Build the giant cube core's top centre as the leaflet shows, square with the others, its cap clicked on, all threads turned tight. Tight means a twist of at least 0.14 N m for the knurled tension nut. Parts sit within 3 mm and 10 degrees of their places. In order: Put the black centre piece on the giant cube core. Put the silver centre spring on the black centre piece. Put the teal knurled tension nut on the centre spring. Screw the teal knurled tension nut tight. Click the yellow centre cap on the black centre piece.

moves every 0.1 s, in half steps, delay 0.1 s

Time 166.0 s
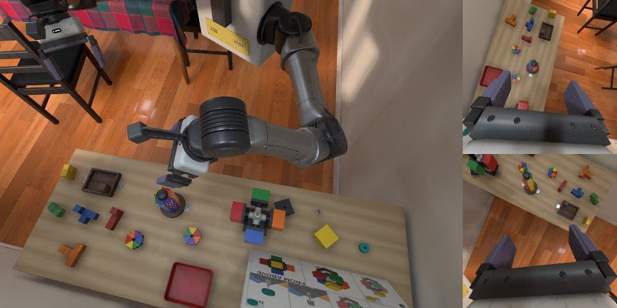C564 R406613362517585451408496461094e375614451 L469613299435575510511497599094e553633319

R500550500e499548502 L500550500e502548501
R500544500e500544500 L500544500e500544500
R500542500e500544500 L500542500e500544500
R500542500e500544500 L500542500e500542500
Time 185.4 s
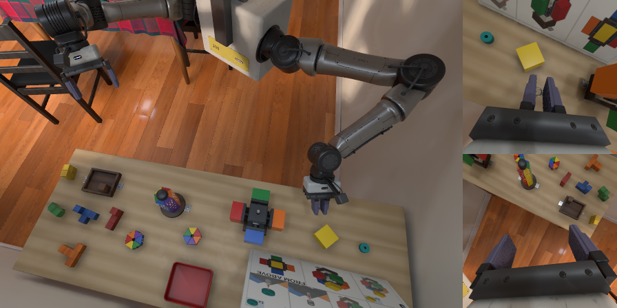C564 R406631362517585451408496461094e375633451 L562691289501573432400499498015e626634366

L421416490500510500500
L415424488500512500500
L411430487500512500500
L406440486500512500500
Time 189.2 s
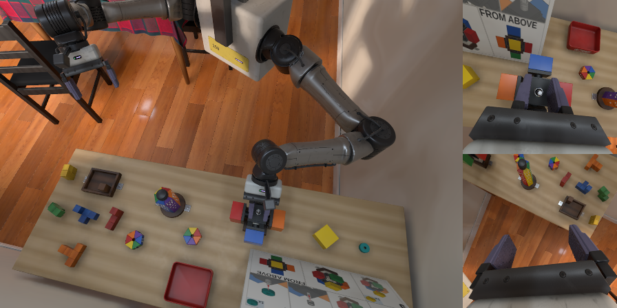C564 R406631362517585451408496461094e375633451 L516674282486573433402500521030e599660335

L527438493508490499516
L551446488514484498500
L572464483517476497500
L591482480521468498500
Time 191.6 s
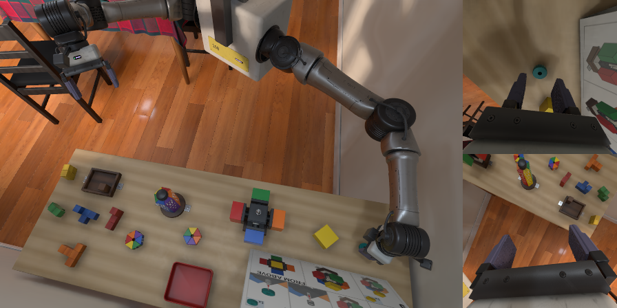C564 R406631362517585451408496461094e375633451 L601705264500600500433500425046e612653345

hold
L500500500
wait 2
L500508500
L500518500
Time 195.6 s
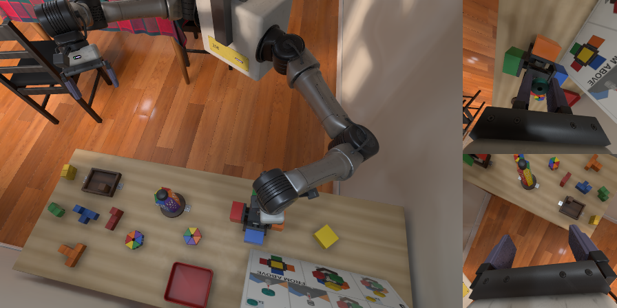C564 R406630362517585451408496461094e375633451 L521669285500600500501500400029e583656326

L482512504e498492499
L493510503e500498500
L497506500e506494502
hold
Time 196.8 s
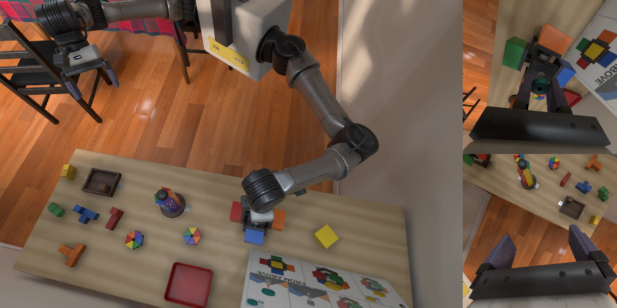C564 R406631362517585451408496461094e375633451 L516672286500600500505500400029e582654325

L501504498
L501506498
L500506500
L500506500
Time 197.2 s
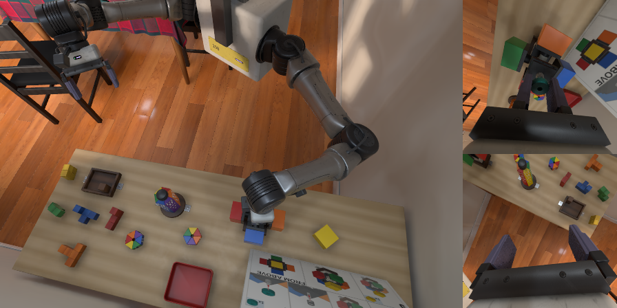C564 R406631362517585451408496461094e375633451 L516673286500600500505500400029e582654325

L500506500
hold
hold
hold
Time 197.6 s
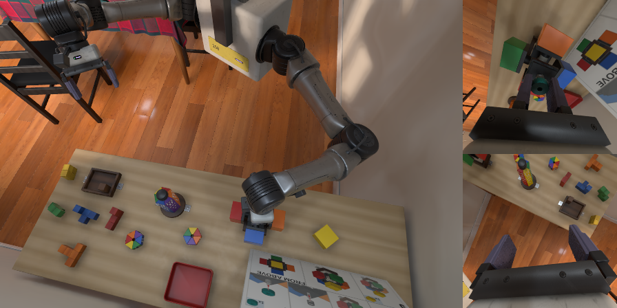C564 R406631362517585451408496461094e375633451 L516674286500600500505500400029e582655326

L501502498500524500500
L501504498500552500500
L501506498500582500500
L501506498500604500500
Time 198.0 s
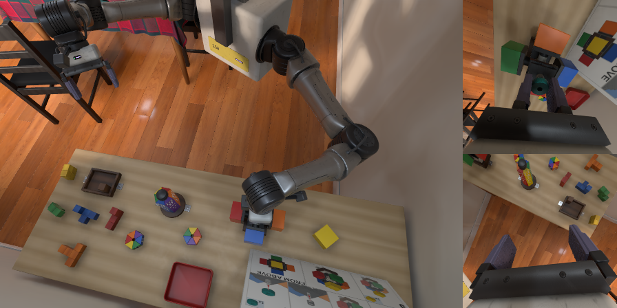C564 R406631362517585451408496461094e375633451 L516674286500600500487500401029e582655326

L501508498500616500500
L500508500501618498500
L502508501501620498500
L502508501500620500500
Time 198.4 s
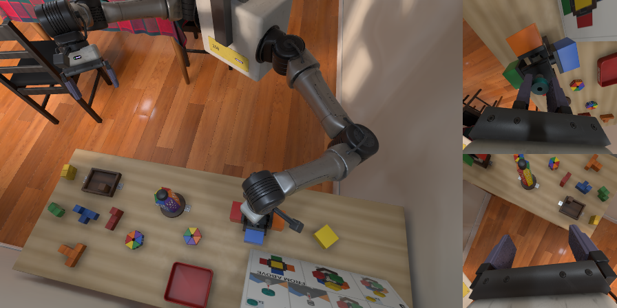C564 R406631362517585451408496461094e375633451 L516674286500600500420500440029e582655326

L503508500500620500500
L503508500501620498500e500496500
L502508501501620498500e506494502
L502508501500620500500
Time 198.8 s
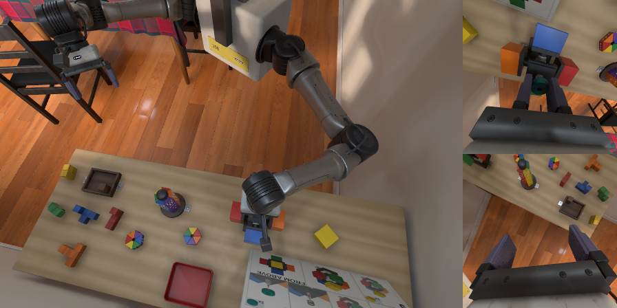C564 R406631362517585451408496461094e375633451 L516674286500600500403500523029e582655326

L503508500500620500500
L503508500500618500500
L503508500500618500500
L503508500500620500500
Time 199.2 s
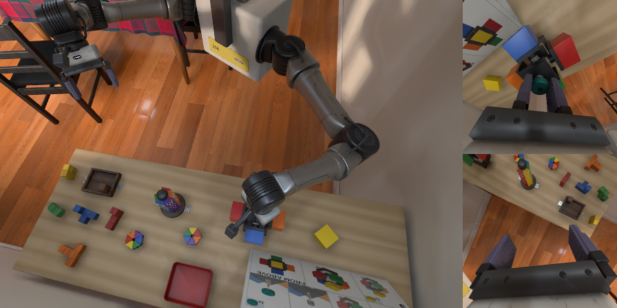C564 R406630362517585451408496461094e375633451 L516674286499600500454500589029e583654326

L503508500500620500500
L503508500501620498500
L503508500501620498500
L503508500500618500500
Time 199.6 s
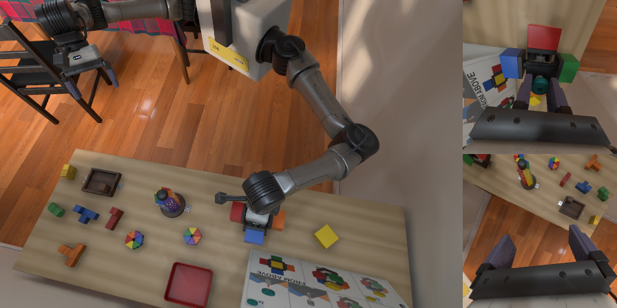C564 R406631362517585451408496461094e375634451 L516674286500600500548500588029e582655326

L503508500500618500500e506494502
L503508500500620500500
L503508500500620500500
L503508500500620500500
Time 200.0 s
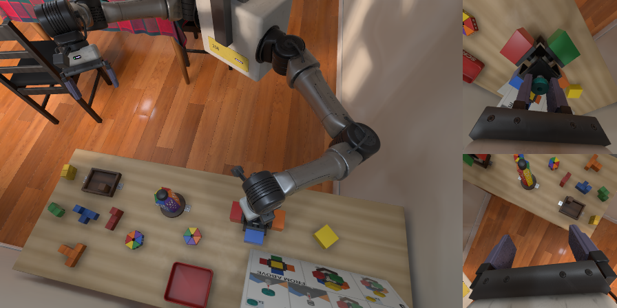C564 R406630362517585451408496461094e375633451 L516674286499600500595501530029e583654326

L501508498500620500500
L501508498500616500500
L501508498500594500500
L501508498500570500514
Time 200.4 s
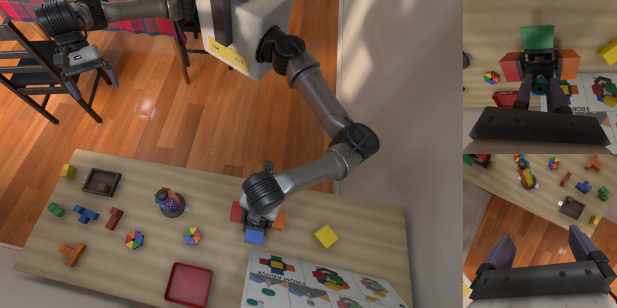C564 R406631362517585451408496461094e375633451 L516674286500600500585500448029e582654326

L501508498500538500500
L501508498500514500500
hold
hold
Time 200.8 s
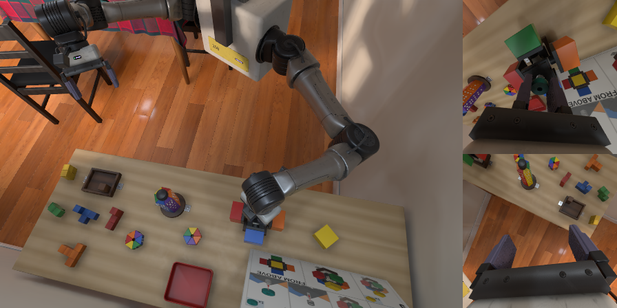C564 R406631362517585451408496461094e375633451 L516675286500600500564500423033e582654326

hold
hold
hold
L500500500500476500500
L500500500500446500500
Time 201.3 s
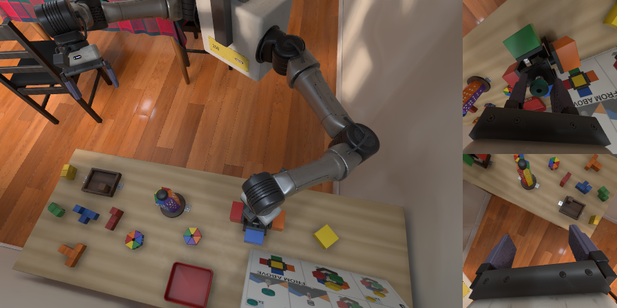C564 R406631362517585451408496461094e375633451 L516675286500600500565500424043e583655326

L500500500500416500500
L500500500500394500500
L500500500500382500500e500496500
L500500500500380500500
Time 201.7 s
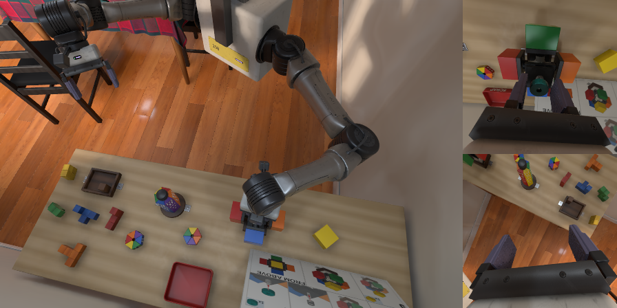C564 R406631362517585451408496461094e375633451 L516675286500600500600500491043e583655326

L500500500500380500500
L500502500500378500500
L500500500500378500500
L500500500500380500500
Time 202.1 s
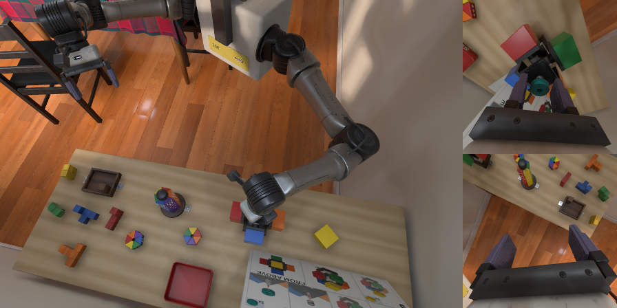C564 R406631362517585451408496461094e375633451 L516675286499600500570500571043e583655326

L500500500500380500500e504496501
L500500500500380500500
L502498501500378500500
L499498502500378500500
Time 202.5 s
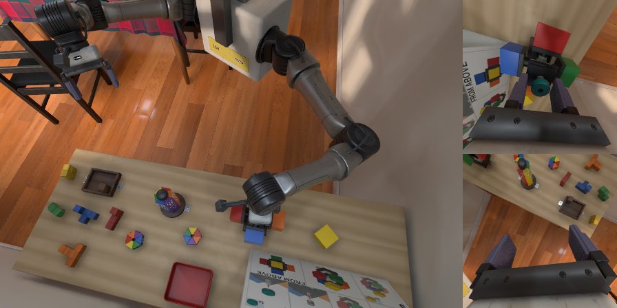C564 R406631362517585451408496461094e375634451 L516675286499600500500500600043e583655326

L500500500500380500500
L500500500500380500500
L500500500500378500500
L500502500500378500500
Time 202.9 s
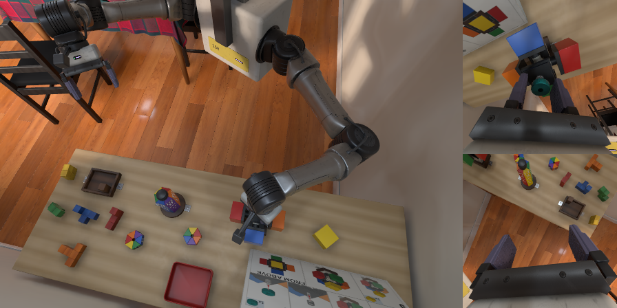C564 R406631362517585451408496461094e375633451 L516675286500600500423500563043e583655326

L500502500500380500500
L500500500500380500500e498496499
L500498500500380500500
L500500500500380500500
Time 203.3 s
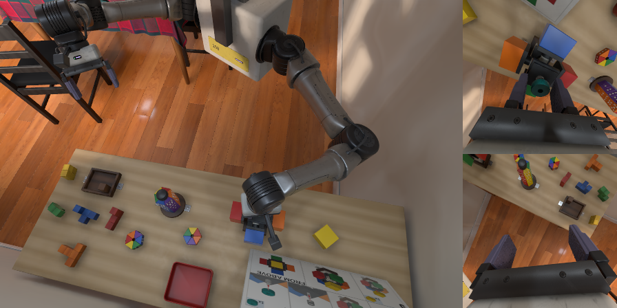C564 R406630362517585451408496461094e375633451 L516675286500600499405500470043e583655326

L500502500500378500500
L500500500500378500500
L500498500500380500500
L500500500500384500476e498496499
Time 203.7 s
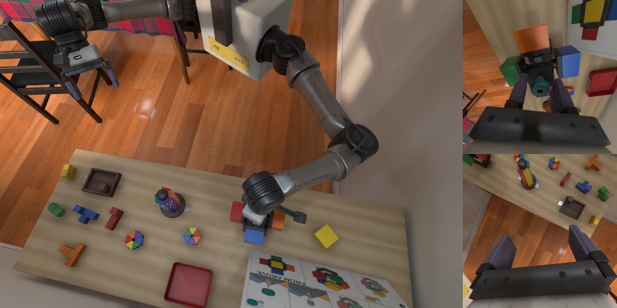C564 R406631362517585451408496461094e375633451 L516675286500600500453500412043e582656326

L500500500500404500500
L500500500500430500500
L500500500500462500500
hold
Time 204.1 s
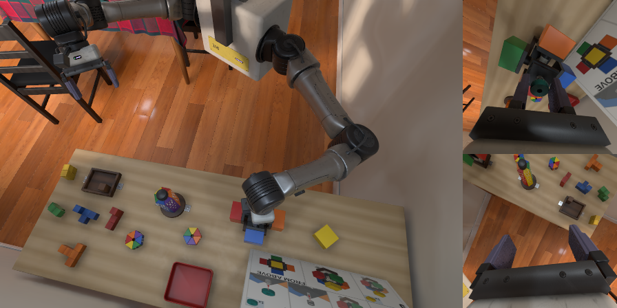C564 R406631362517585451408496461094e375633451 L516675286500600500514500401031e582655326

hold
hold
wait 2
L500500500500524500500
L500500500500552500500
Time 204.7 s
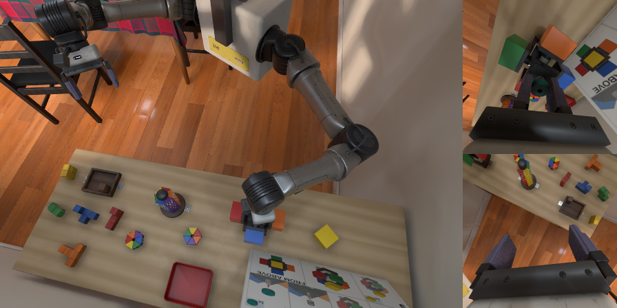C564 R406631362517585451408496461094e375633451 L516675286500600500515500401029e582655326

L500500500502584501500
L500500500502608501500
L500500500500618500500
L500500500500620500500
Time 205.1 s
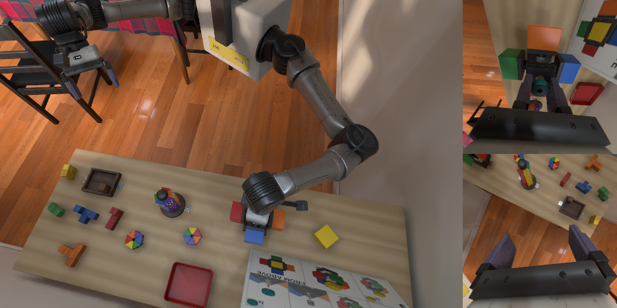C564 R406631362517585451408496461094e375633451 L516675286500600500461500408029e582656326

L500500500501622498500
L502500501501622498500e504492501
L502500501500620500500
L502500501501620498500
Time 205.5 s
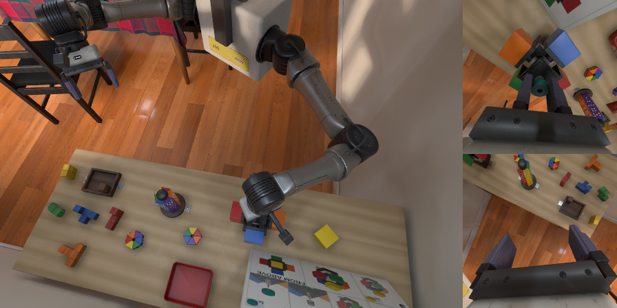C564 R406631362517585451408496461094e375633451 L516675286500600500404500472029e583655326

L502500501501622498500
L502500501500622500500
L502500501500622500500
L503500500500620500500
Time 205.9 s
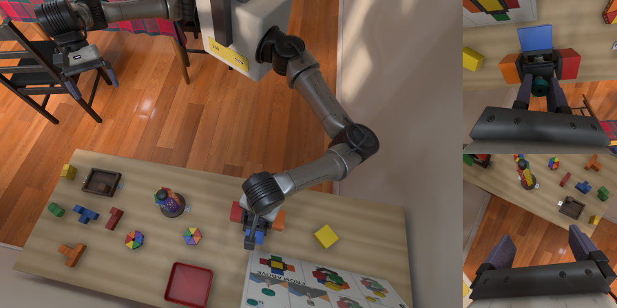C564 R406630362517585451408496461094e375634451 L516675286499600500418500557029e583655326

L503500500500620500500
L503500500498620499500
L503500500498622499500e502496501
L503500500500622500500
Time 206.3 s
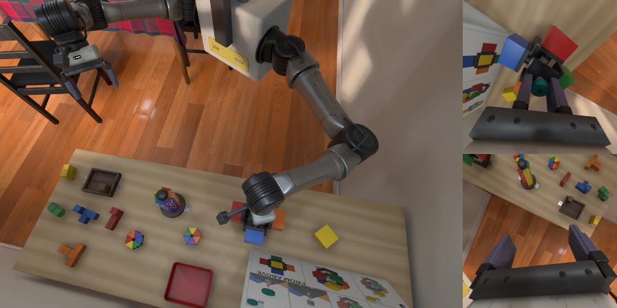C564 R406631362517585451408496461094e375634451 L516675286500600500492500600029e582655326

L503500500500620500500
L503500500500620500500
L503500500500622500500
L504500498500622500500
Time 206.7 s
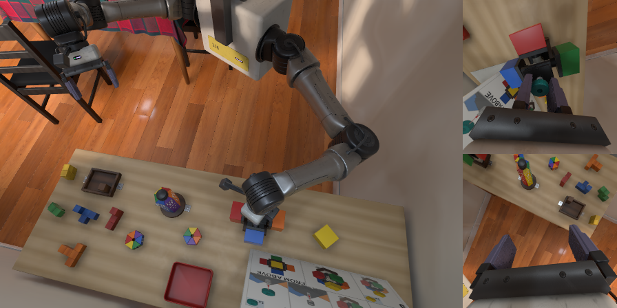C564 R406631362517585451408496461094e375633451 L516675286500600500572500569029e583655326

L504500498500620500500
L502500497500620500500
L501500498500620500500e504494501
L501500498500616500500
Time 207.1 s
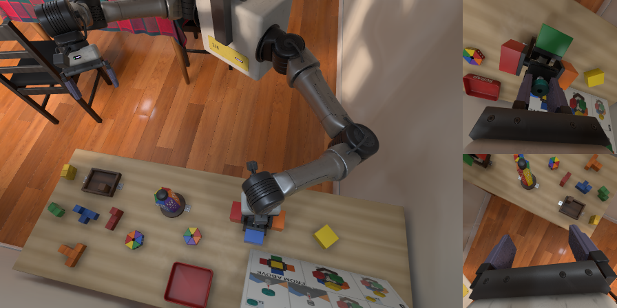C564 R406631362517585451408496461094e375633451 L516675286500600500599500488029e582655326

L501500498500596500500
L501500498500570500514
L501500498500540500500
hold
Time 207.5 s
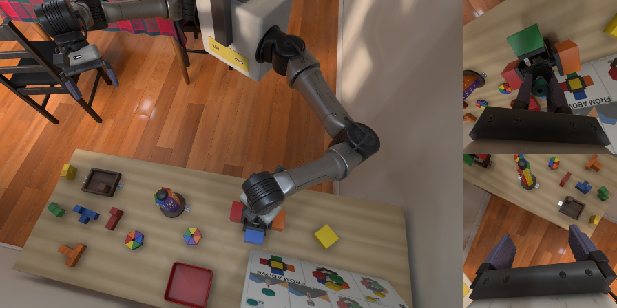C564 R406630362517585451408496461094e375633451 L516675286500600500568500427029e583654326

hold
hold
hold
hold
hold
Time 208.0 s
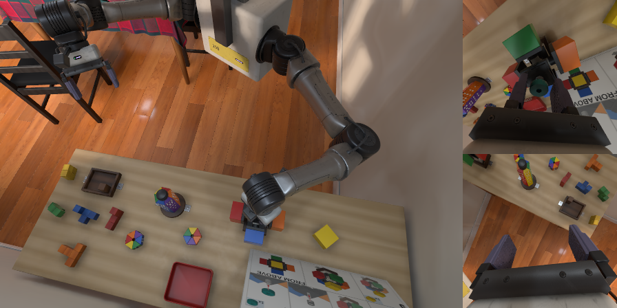C564 R406631362517585451408496461094e375633451 L516675286500600500563500423043e583654326

L500500500500476500500
L500500500500446500500
L500500500500416500500
L500500500500394500500
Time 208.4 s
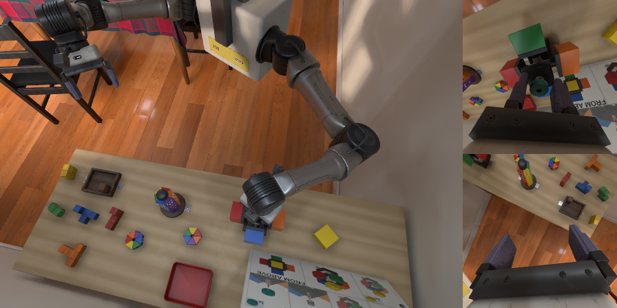C564 R406631362517585451408496461094e375633451 L516675286500600500581500442043e583654326

L500500500500382500500
L500500500500380500500
L500500500500378500500e500498500
L500500500500378500500
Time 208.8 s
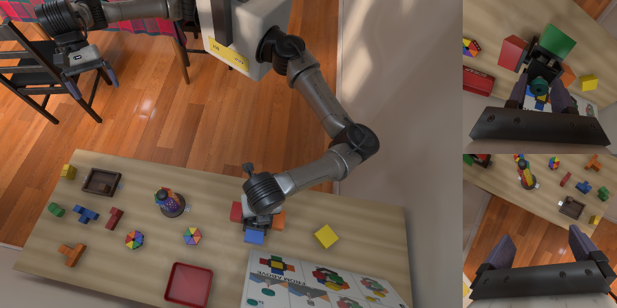C564 R406631362517585451408496461094e375633451 L516675286500600500597500523043e583655326

L500500500500380500500
L500502500500380500500
L500500500500378500500
L500500500500378500500e498498499
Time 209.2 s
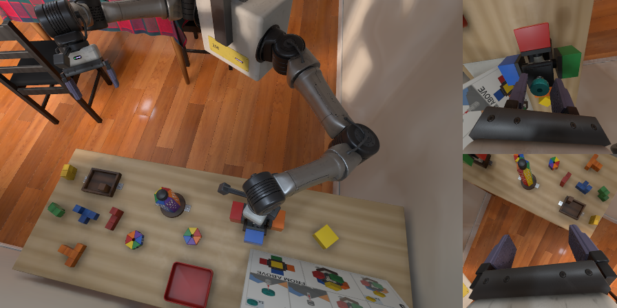C564 R406631362517585451408496461094e375633451 L516675286500600500544500590043e583655326

L500500500500380500500
L500500500500380500500
L500500500500380500500
L500500500500378500500
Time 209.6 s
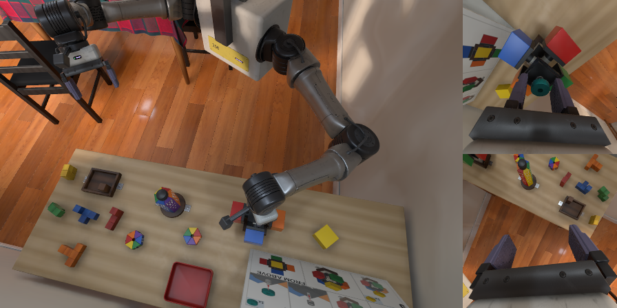C564 R406631362517585451408496461094e375633451 L516675286500600500458500591043e583655326

L500500500500378500500e498496499
L500500500500380500500
L500500500500380500500
L500500500501380498500
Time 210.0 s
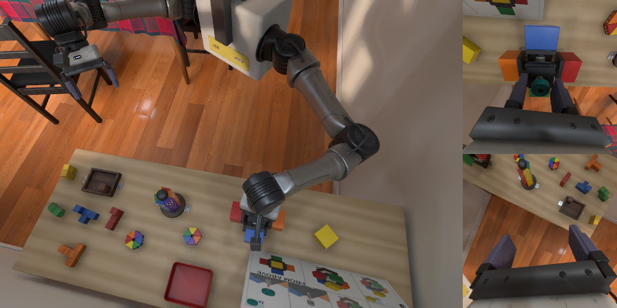C564 R406631362517585451408496461094e375633451 L516675286500600500403500525043e583655326

L500500500500378500500
L500500500500378500500
L500500500500380500500e504496501
L500500500500380500500
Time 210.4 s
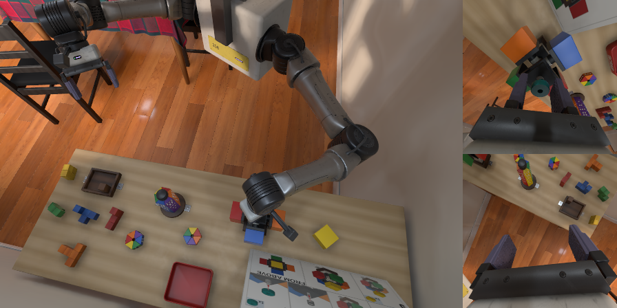C564 R406631362517585451408496461094e375633451 L516676286500600500426500432043e583655326

L501498498500378500500
L500498500500382500476
L500500500500404500500
L500502500500430500500
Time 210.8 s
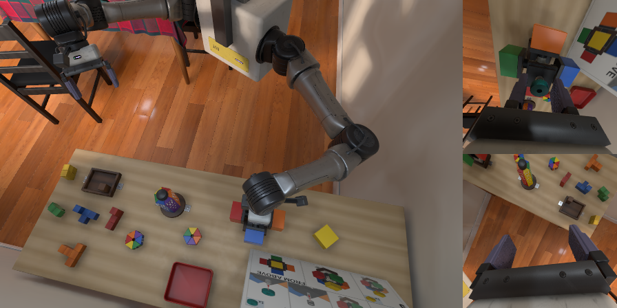C564 R406630362517585451408496461094e375634451 L516675286500600500492500400043e583655326

L500502500500462500500
hold
hold
L498500499500500500500
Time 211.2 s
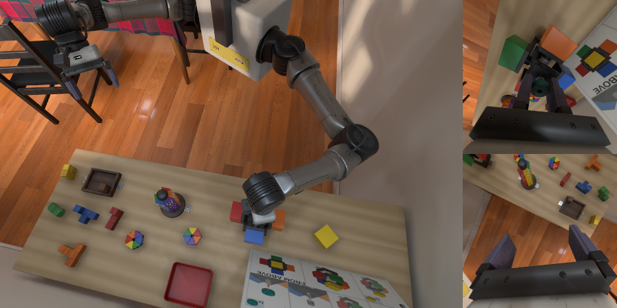C564 R406631362517585451408496461094e375634451 L516675286500600500516500401029e583656326

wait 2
L498500499500526500500
L498500499500554500500
L498500499500586500500
L500500500500608500500
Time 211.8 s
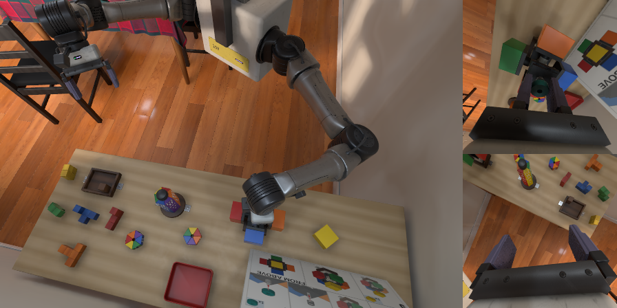C564 R406631362517585451408496461094e375634451 L516675286500600500498500400029e582656326

L500500500500618500500
L500500500500620500500e500494500
L499500502500622500500
L499500502500622500500
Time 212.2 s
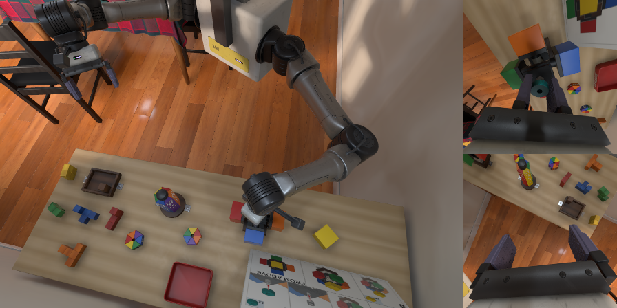C564 R406630362517585451408496461094e375633451 L516675285500600500425500434029e582656326

L500500503500622500500
L500500503500620500500
L502500501500620500500
L503500502500622500500
